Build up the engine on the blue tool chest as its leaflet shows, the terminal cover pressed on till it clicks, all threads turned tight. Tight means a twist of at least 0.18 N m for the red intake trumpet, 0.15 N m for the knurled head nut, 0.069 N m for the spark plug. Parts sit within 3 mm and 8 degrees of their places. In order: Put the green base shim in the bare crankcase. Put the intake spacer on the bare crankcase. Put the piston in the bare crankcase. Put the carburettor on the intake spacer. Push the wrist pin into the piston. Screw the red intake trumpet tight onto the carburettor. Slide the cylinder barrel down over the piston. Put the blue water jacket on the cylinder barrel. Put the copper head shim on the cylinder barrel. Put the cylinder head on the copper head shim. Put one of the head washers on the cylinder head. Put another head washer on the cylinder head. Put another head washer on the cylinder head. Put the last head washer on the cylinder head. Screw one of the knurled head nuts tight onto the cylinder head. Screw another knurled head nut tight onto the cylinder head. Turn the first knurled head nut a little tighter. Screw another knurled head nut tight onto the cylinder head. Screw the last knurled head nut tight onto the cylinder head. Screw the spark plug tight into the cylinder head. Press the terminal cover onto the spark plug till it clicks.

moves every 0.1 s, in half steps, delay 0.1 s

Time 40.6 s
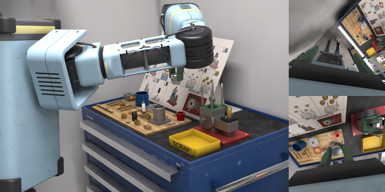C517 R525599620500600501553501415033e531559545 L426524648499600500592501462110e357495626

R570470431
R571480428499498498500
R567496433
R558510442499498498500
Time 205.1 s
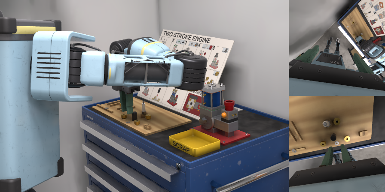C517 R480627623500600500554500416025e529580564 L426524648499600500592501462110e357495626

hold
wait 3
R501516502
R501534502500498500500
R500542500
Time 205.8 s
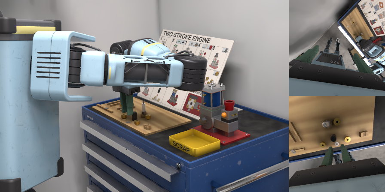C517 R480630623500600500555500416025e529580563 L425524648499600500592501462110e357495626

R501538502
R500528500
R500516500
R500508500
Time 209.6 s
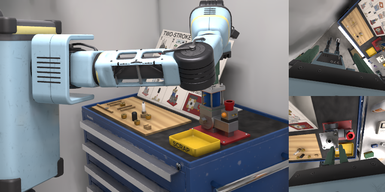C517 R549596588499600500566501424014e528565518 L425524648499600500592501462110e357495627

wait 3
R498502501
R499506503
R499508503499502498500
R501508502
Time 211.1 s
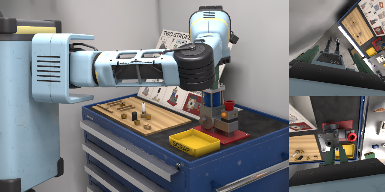C517 R549600589500600500565500424014e528565518 L425524647499600500592501462110e357495627

hold
R500502500500500500510
R500502500500500500508
hold
hold
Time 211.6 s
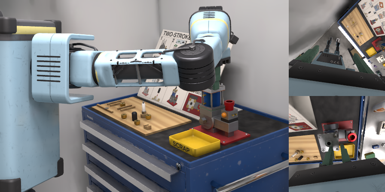C517 R549600589500600500565500424022e528565518 L425524648499600500592501462110e357495627

hold
hold
R500480500
R498460501
R491456509
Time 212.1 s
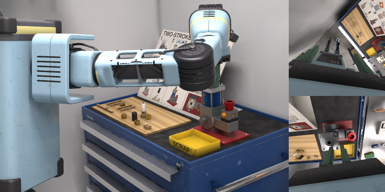C517 R549597589500600500565500424022e528565518 L426524648499600500592501462110e357495627

R479466520
R455486536500502500500
R437506552
R425518560500504500500e510502542
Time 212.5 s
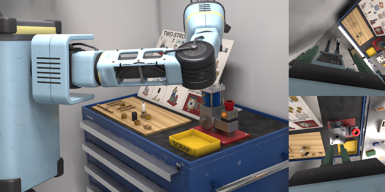C517 R541592594500600500564500423022e529565523 L425524647499600500592501462110e357495627

R421524565
R419528566501504502500
R418534564
R420534563500502500500
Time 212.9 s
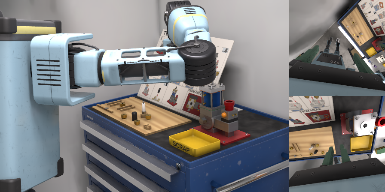C517 R524598609500600500562500422022e531567534 L425524647499600500592501462110e357495627

R421534565500504500500
R421534565
R420536563501502502500e494512577
R420536563501504502500
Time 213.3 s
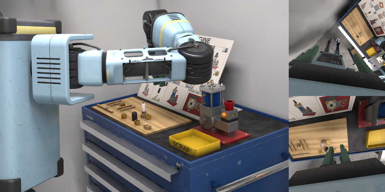C517 R507605622500600500561500420022e532570550 L425524648499600500592501462110e357495626

R423534564
R421536565500502500500
R420536563502504499503
R420534563
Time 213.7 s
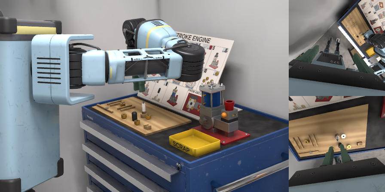C517 R489613636500600500559500419022e528574569 L426524647499600500592501462110e357495627

R422534562500504500500
R422536562
R423536564501502502500
R429532559501502502500
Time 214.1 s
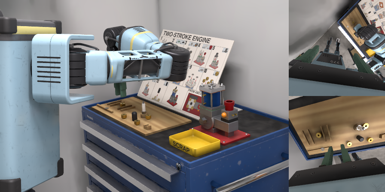C517 R472621650500600500556499417025e519578588 L426524648499600500592501462110e357495627

R439526549502504499500
R456522533502502499500
R472518521
R488518511
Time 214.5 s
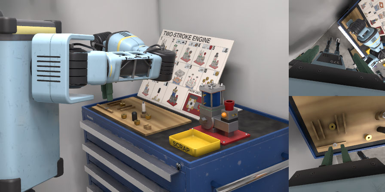C517 R460626660500600500555500416025e509582600 L425524648499600500592501462110e357495627

R496520504
hold
R500504500
hold
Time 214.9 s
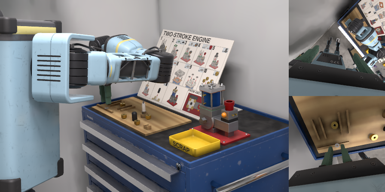C517 R459629661500600500555500416025e507583601 L426524648499600500592501462110e357495627

hold
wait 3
R499516498
R501530497
R502530499
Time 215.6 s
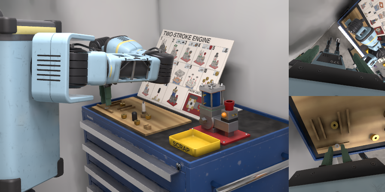C517 R459632660500600500555500416025e507584601 L425524648499600500592501462110e357495627

R501518502
R500510500
hold
hold
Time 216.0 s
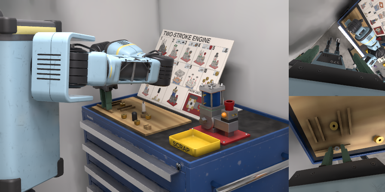C517 R459635660500600501555500416025e507586600 L425524647499600500592501462110e357495627

R499504498498500501481
hold
hold
hold
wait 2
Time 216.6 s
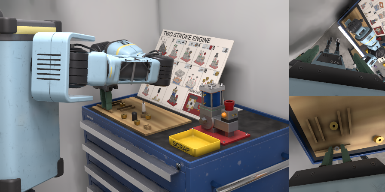C517 R459635660500600500555500416025e507586600 L425524648499600500592501462110e357495627

hold
hold
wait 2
R500486500
R504468498
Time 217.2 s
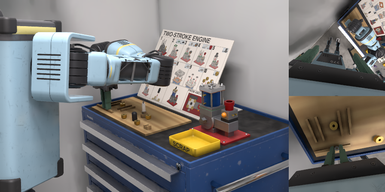C517 R459635660500600500555500416015e507586600 L425524648499600500592501462110e357495627

R518458491
R536464477
R557468462500498500500
R574466456500496500500
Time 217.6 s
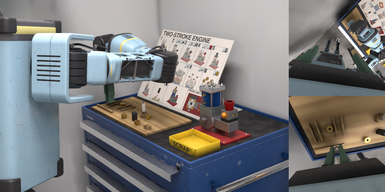C517 R465627657500600500555500417015e510582598 L425524648499600500592501462110e357495627

R580464450
R582466449500498500500
R582466449500496500500
R582464449e535472428
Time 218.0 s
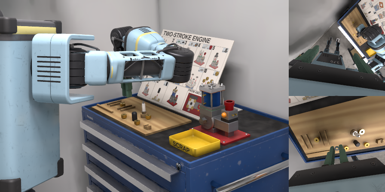C517 R482619646500600501557501418015e521578583 L425524648499600500592501462110e357495627

R582464449498496501500
R582464449
R579466449499496498500
R580464450
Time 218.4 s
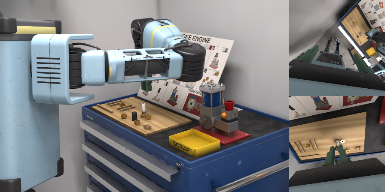C517 R500611635499600500559501420015e528573567 L425524648499600500592501462110e357495627

R582464449500498500500
R584464449498496501500
R582464449
R582466449499498498500
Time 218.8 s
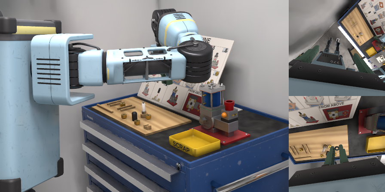C517 R518603624499600500562501421015e531570553 L425524647499600500592501462110e357495627

R582464449499496498500
R582466449500496500500
R582468449500498500500
R580470450499498498500
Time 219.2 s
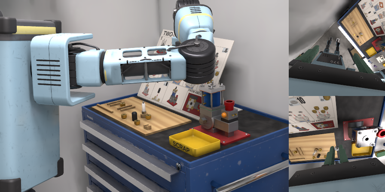C517 R536596613499600500564501423015e532567542 L425524648499600500592501462110e357495627

R568476457499498498500
R553484467500498500500
R536500477
R521512489
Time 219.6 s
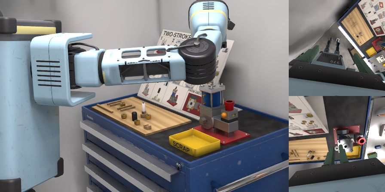C517 R550591604499600500565501424015e532566536 L425524648499600500592501462110e357495627

R509522495499500498500
R502522499
R498514501
hold
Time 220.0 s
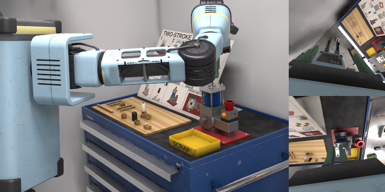C517 R551596603500600500565500424015e531567534 L425524648499600500592501462110e357495627

hold
R500500500
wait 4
R500502500
R503506501502498499500
R504508503
R502508504
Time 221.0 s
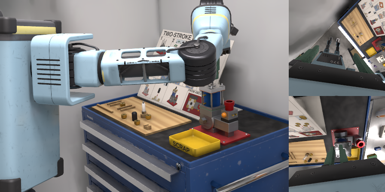C517 R551596603500600500565500424015e531567533 L425524648499600500592501462110e357495627

R501508502
R500508500
R500508500
R500508500
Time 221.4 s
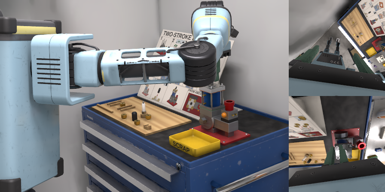C517 R552598604500600501565500424015e531567533 L425524648499600500592501462110e357495627

R500508500
R500510500
R500508500
hold
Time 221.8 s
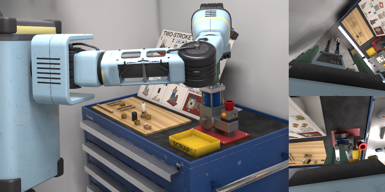C517 R552600604500600501565500424015e531567533 L425524648499600500592501462110e357495627

hold
R500500500500500500510
R500500500500500500507
hold
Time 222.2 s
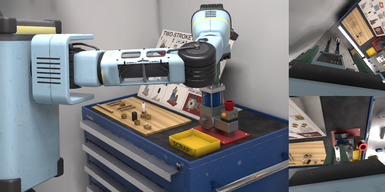C517 R552600604500600501566500424024e531567533 L425524648499600500592501462110e357495627

hold
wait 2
R500482500
R500464500
R490458503
